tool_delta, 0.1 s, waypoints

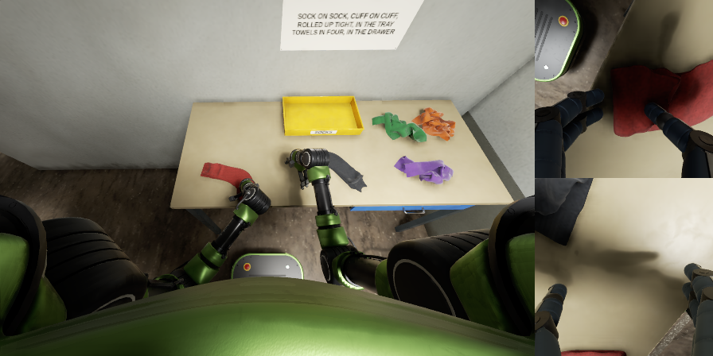R 131 796 428, 0 100 0, 51 0 -86, 126, tips 0 -75 145, 12 74 147, -12 74 147. L -82 824 326, -8 98 16, -42 -18 89, 46, tips 0 32 146, 12 -30 147, -12 -31 147. Base. Head 0 63. Camera 1674, 0 89 45, 100 0 0

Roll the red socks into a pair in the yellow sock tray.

R500501500t500500500i500500500m500500500 L500499505500500500501t500500500i500500500m500500500 B500500500 E500500
